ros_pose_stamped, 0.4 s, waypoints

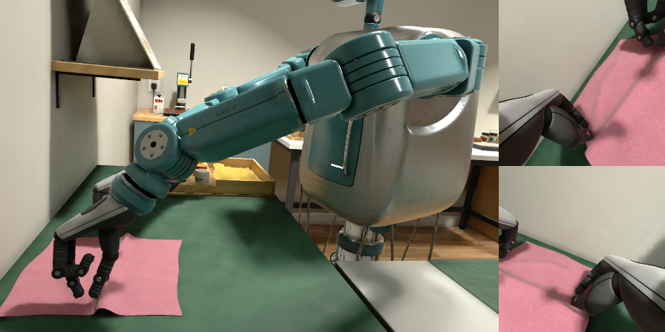R 640 55 826, 9 40 -91, 97 -25 -2, 0, tips 15 37 124, 16 57 125, 7 43 74. L 680 243 826, 3 17 -98, -97 26 2, 0, tips 15 -36 125, 16 -57 125, 6 -44 74. Base. Camera 670 761 1131, -38 -90 -22, -92 37 9
right_pose: {position: {x: 0.6402, y: 0.0548, z: 0.8262}, orientation: {x: -0.775, y: -0.596, z: -0.159, w: 0.134}}
right_gripper: {position: 0.0000}
right_thumb: {thumb_x: 0.0147, thumb_y: 0.0366, thumb_z: 0.1242}
right_index: {index_x: 0.0159, index_y: 0.0572, index_z: 0.1254}
right_middle: {middle_x: 0.0066, middle_y: 0.0435, middle_z: 0.0738}
left_pose: {position: {x: 0.6799, y: 0.2434, z: 0.8255}, orientation: {x: -0.606, y: 0.791, z: 0.059, w: 0.063}}
left_gripper: {position: 0.0000}
left_thumb: {thumb_x: 0.0151, thumb_y: -0.0362, thumb_z: 0.1246}
left_index: {index_x: 0.0160, index_y: -0.0572, index_z: 0.1254}
left_middle: {middle_x: 0.0062, middle_y: -0.0439, middle_z: 0.0739}
base: {forward: 0.0000, left: 0.0000, turn_left: 0.000}

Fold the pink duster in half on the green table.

right_pose: {position: {x: 0.6375, y: 0.0552, z: 0.8189}, orientation: {x: -0.775, y: -0.596, z: -0.159, w: 0.135}}
right_gripper: {position: 0.0244}
right_thumb: {thumb_x: 0.0151, thumb_y: 0.0173, thumb_z: 0.1242}
right_index: {index_x: 0.0148, index_y: 0.0762, index_z: 0.1252}
right_middle: {middle_x: 0.0066, middle_y: 0.0436, middle_z: 0.0732}
left_pose: {position: {x: 0.6768, y: 0.2440, z: 0.8172}, orientation: {x: -0.606, y: 0.791, z: 0.058, w: 0.067}}
left_gripper: {position: 0.0225}
left_thumb: {thumb_x: 0.0149, thumb_y: -0.0189, thumb_z: 0.1246}
left_index: {index_x: 0.0148, index_y: -0.0745, index_z: 0.1254}
left_middle: {middle_x: 0.0062, middle_y: -0.0438, middle_z: 0.0738}
base: {forward: -0.0001, left: 0.0000, turn_left: 0.000}
